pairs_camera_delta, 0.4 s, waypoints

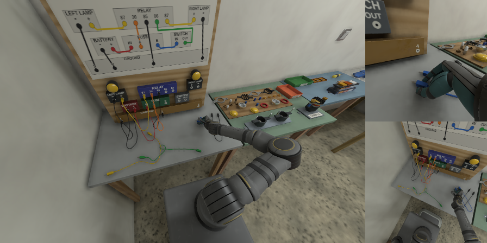R 119 2 883, -56 22 80, 55 -63 56, 9, tips 14 23 105, 13 53 105, 5 36 62. Base. Head -15 48. Camera 669, 0 -67 -74

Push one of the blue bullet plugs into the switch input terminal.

position x=+0 y=+0 z=+1 grip=-9 thumb thumb_x=-1 thumb_y=+9 thumb_z=-1 index index_x=+1 index_y=-8 index_z=+0 middle middle_x=+0 middle_y=+0 middle_z=-1 | base forward=+0 left=+0 turn_left=+0.0 | head pan=+0.1 tilt=+0.0
